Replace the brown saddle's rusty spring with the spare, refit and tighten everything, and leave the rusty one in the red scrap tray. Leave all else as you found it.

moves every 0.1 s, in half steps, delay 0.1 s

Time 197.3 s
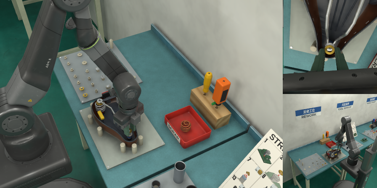C546 R492732425500600500568501574022e460586429

R498516499
R498506499
hold
hold
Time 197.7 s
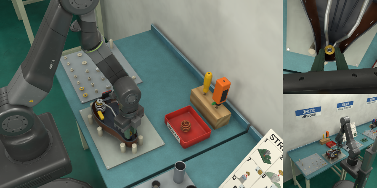C546 R492735425500600500568500574022e464589430

R497500501500500500510
R497500501500500500506
hold
hold
hold
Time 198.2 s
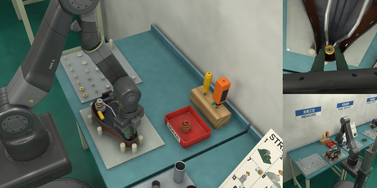C546 R492735425500600500568500574030e464589430

hold
hold
hold
R498482499
R499462502
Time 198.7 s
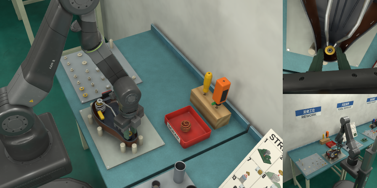C546 R492734425500600500568500574028e463588430

R493438512
R485424529500502500500
R474436556500506500500
R466460582500508500500
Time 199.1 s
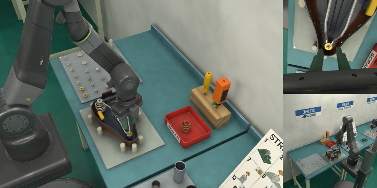C546 R490721430500600500568500573028e452581427

R460482595500508500500
R459494597502508501500
R458500598502510501500
R458500598502510501500
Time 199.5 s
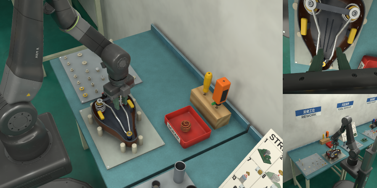C546 R481718453500600500574500568028e439578437

R458500598502508501500
R458500598502508501500
R458500598500510500500
R458500598500510500500
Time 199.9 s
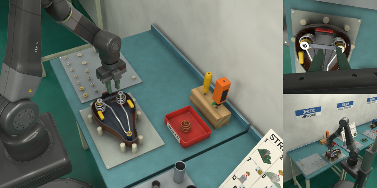C546 R472718474500600500578500562028e433580447

R459500597502508501500
R459500597502508501500
R458500596502510501500
R458498598502510501500
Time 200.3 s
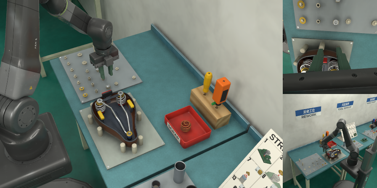C546 R464718493500600499582500558028e429582454

R459498597502508501500
R460500595502508501500
R460504595500508500500
R460512595500510500500
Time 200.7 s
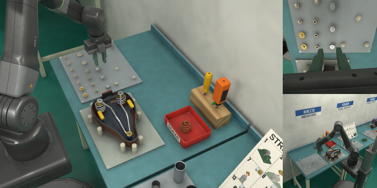C546 R455718515500600500585500552028e424587464

R463532587502508501500
R469554572502506501500
R478574550503504499500
R487580530503504499500
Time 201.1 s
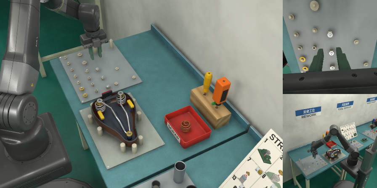C546 R448727533500600499588501547028e420597477

R493566512
R497544501
R499520497
hold
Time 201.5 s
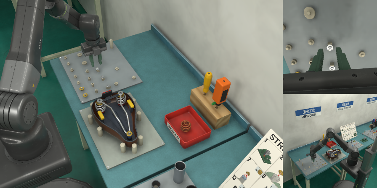C546 R447740536500600500589500546028e420607486

hold
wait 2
R499496497
hold
hold
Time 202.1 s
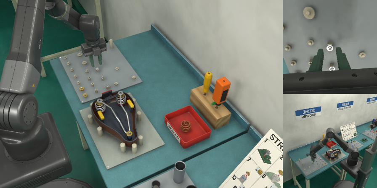C546 R447740536500600500589500546028e420607486

hold
R500514496
R501528494
R500532496
R499526497
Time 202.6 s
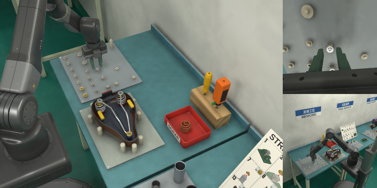C546 R447744535500600500589500546028e421609488

R499514497
hold
hold
R499498497500500500481
hold
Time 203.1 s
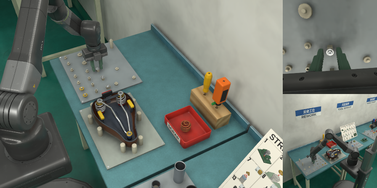C546 R447747535500600500589500546028e421611490

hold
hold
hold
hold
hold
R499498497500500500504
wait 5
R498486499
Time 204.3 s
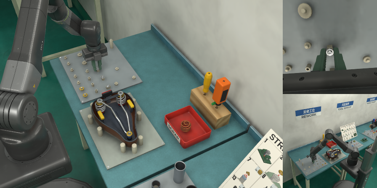C546 R447747535500600500589500546016e421611490

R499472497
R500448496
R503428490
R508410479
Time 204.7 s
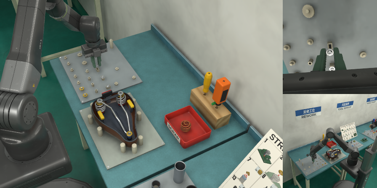C546 R447739535500600500589500546017e421607487

R512406463
R523414442
R530432422
R535456409
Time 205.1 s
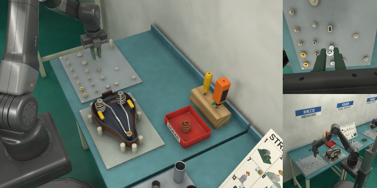C546 R451720525500600500589500546016e421594473

R539474402
R541488399
R539496398
R539500398
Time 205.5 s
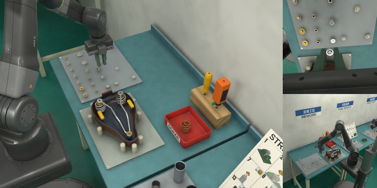C546 R460716504500600500589500546016e424585460

R539500398
R540498396
R542498397
R541500399
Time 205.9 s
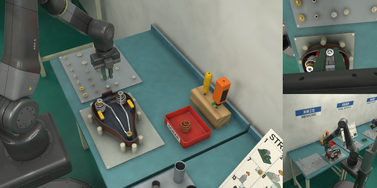C546 R468716482500600500589500546016e429580450

R539500398
R539498398
R540498396
R542500397
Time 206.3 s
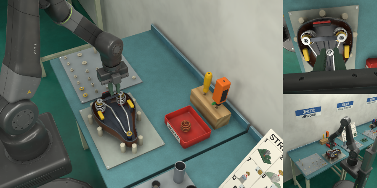C546 R477716460500600501589500546016e435577440

R541500399
R541500399
R540504401
R534526415
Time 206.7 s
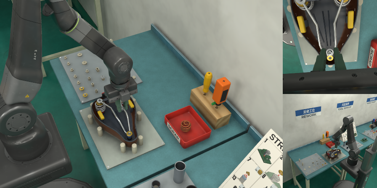C546 R487716436500600501589500546016e443577427

R527548435
R517550464
R505540487
R498520499
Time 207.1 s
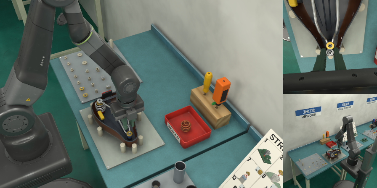C546 R491725427500600500589500546016e453581427

R497506501
hold
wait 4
R499500502
hold
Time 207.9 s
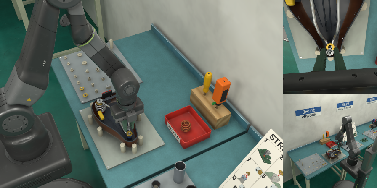C546 R491727427500600500589500546016e455583428

hold
hold
R499510497
R500520496
R500526496
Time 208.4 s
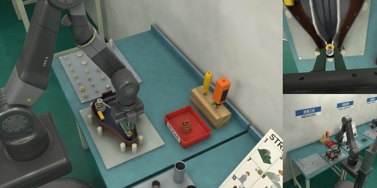C546 R491729427500600500589500546016e456583428

R500524496
R499518497
R498512499
hold
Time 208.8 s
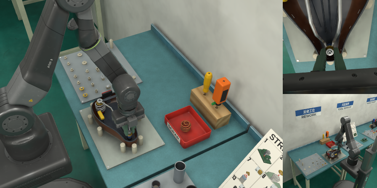C546 R492733426500600500589500546016e461587430

hold
hold
R500500500500500500512
hold
hold
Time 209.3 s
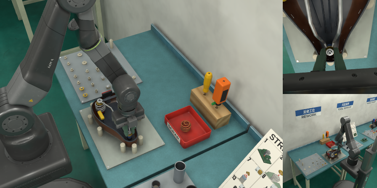C546 R492734426500600500589500546026e462588430

hold
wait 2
R497482501
R496460502
R487436511500498500500
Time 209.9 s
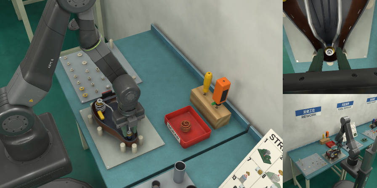C546 R492733426500600500589500546028e461587430

R477422524500496500500
R460434548500492500500
R445456570500488500500
R435480582500488500500
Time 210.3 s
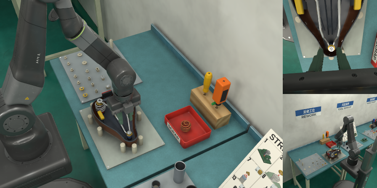C546 R487718432500600500587500549028e445577427

R431494585500488500500
R431500585502486501500
R431500585502486501500
R431500585502486501500
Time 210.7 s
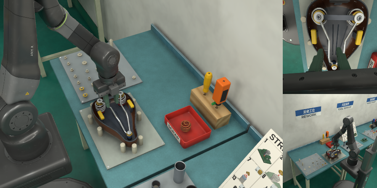C546 R473716450500600500582500557028e433575433

R431500585502486501500
R431502585501488503500
R431502585501488503500
R433500586502486501500
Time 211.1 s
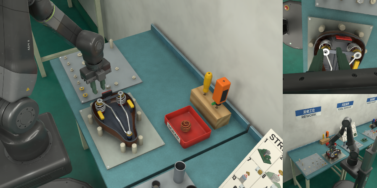C546 R458716468500600500576500565028e424575441

R433502586502486501500
R433510586500488500500
R435524582500488500500
R443546573502488501500
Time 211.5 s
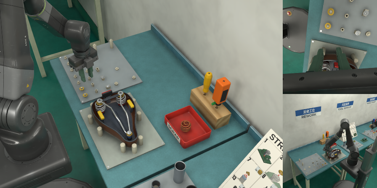C546 R444716487500600499569500572028e416578450

R453568560502490501500
R466584542502494501500
R480588526502496501500
R492570509
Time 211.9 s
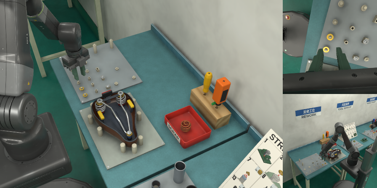C546 R433730501500600499564500577028e412587467

R497546501
R499522497
hold
hold
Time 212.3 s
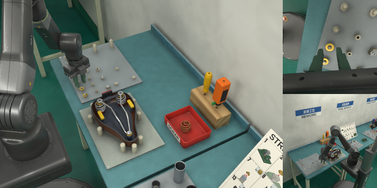C546 R432741502500600500563500577028e412595477

hold
hold
hold
R501498498
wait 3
R500516496
R500530496
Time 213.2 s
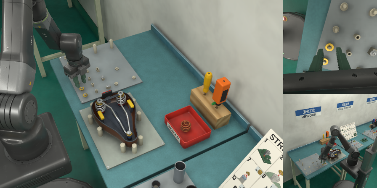C546 R432741502500600500563500577028e413595477

R502532497
R501526498
R499516497
R499504497
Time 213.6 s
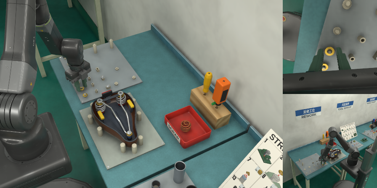C546 R432748502500600500563500577028e413600482

hold
R501498498500500500489
hold
hold
hold
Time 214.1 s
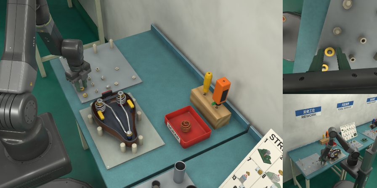C546 R432748502500600500563500577028e414601482

hold
hold
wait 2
R499488497
R499472497
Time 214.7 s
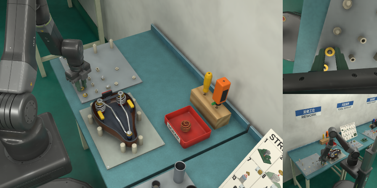C546 R432748501500600500563500577022e414601482

R500450496
R504430493
R510414483
R518406473
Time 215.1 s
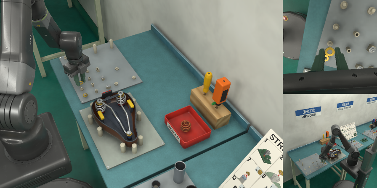C546 R433736501500600500563500577022e413593474

R528412456
R539426442
R548448426
R554466420
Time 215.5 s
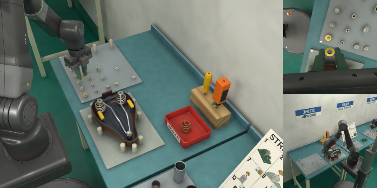C546 R440718490500600500563500577022e414580455

R557482415
R558492413498502499500
R556498417
R550500423
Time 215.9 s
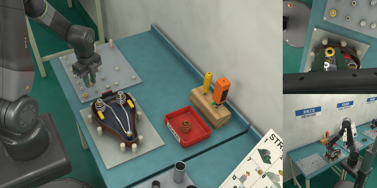C546 R452715472500600500564500577022e420575442

R539500442
R525500461
R511500481
R503500495500500500500
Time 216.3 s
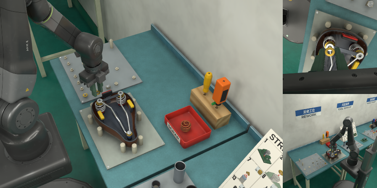C546 R459715461500600500564500577022e425574437

hold
hold
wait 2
R502512497
R503526495
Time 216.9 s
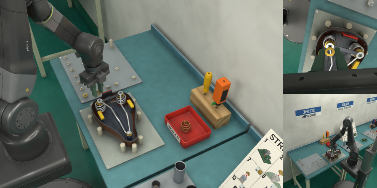C546 R460715461500600500564500577022e425574437

R505536496
R503538495
R502530497
R501516498
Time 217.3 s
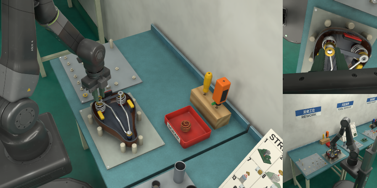C546 R460722460500600500564500577022e430578444

R498506499
R498502499
hold
hold
